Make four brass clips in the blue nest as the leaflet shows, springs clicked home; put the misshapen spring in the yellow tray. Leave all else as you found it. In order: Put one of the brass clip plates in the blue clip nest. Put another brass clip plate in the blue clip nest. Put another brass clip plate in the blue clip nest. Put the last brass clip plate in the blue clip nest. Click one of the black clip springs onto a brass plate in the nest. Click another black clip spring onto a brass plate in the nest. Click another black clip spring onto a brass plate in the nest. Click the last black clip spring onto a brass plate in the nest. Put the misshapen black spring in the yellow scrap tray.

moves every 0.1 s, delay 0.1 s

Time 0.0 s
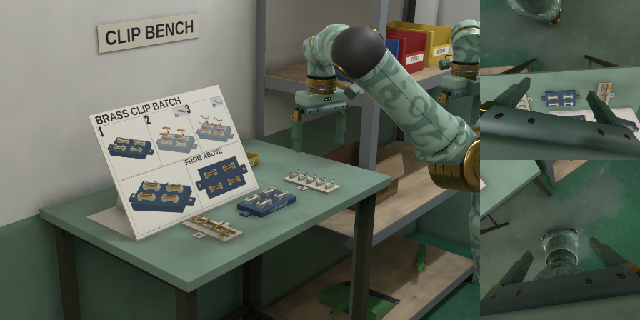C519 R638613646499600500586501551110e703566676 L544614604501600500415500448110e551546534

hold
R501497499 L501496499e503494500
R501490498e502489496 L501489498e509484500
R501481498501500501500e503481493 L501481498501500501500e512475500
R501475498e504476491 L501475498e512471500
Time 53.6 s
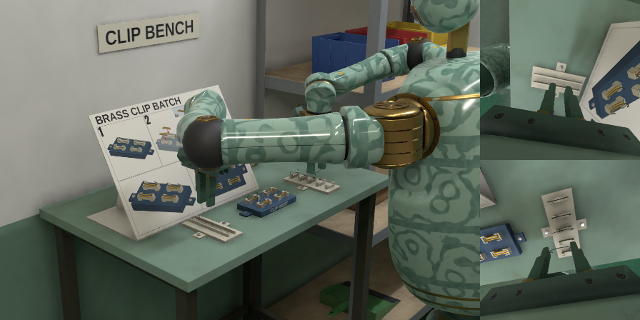C519 R547646658499600499567501574040e615574678 L481644593498600499427499569018e486584520

R460496475
R459498475
R461500476
R464501478
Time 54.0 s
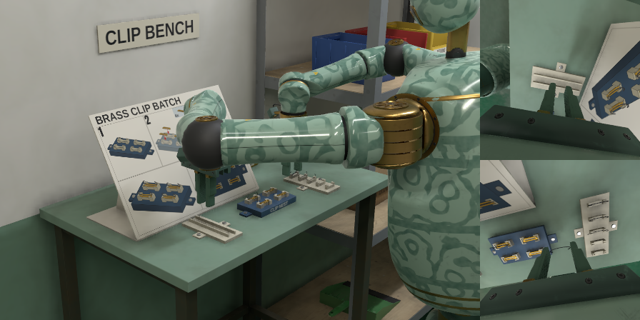C519 R529645648500600499567501574040e598575667 L481644593498600499427499569018e486584520

R470504481
R477507486
R487509492
R496509497
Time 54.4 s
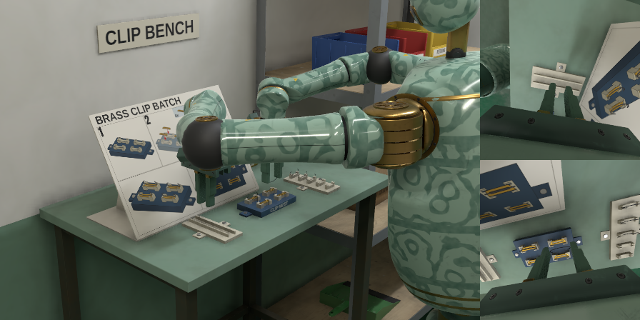C519 R519648641499600499567501574040e588578658 L481644593498600499427499569018e486584520

R500506500
hold
hold
hold
R500504500501501500500
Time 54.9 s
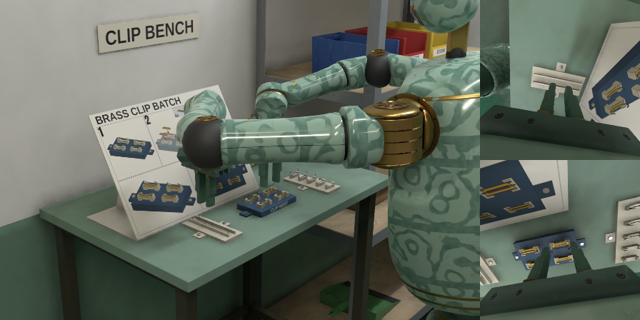C519 R519650641499600499567501574040e588579658 L481644593498600499427499569018e486584520

R500508500
R500508500
R501505500
R501504500
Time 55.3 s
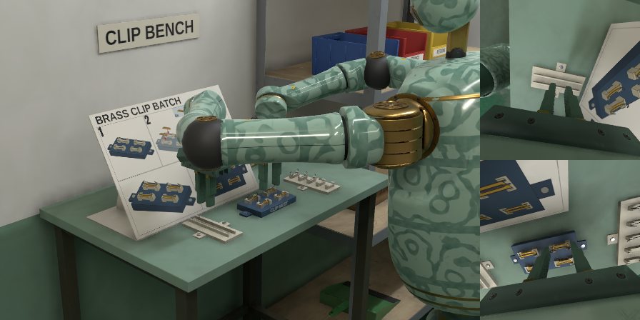C519 R519653641499600500568501573040e588581658 L481644593498600499427499569018e486584520

R501504500e501507501
R500506500
R500507500
hold
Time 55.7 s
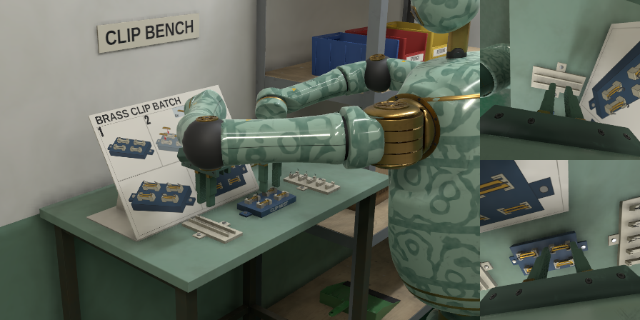C519 R519653642499600500568501573040e588582658 L481644593498600499427499569018e486584520

hold
R501503500
R501500500
hold
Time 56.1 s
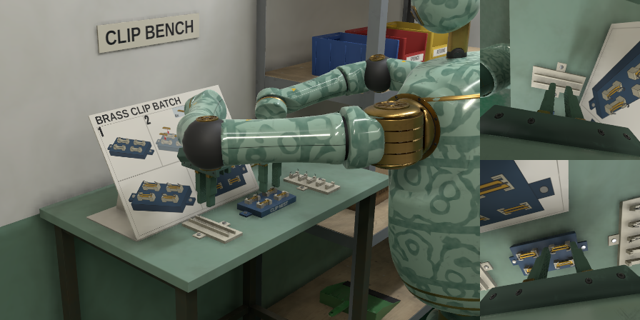C519 R519653642499600500568501573040e588582658 L481644593498600499427499569018e486584520

hold
R501500499500500500513
hold
R500499500
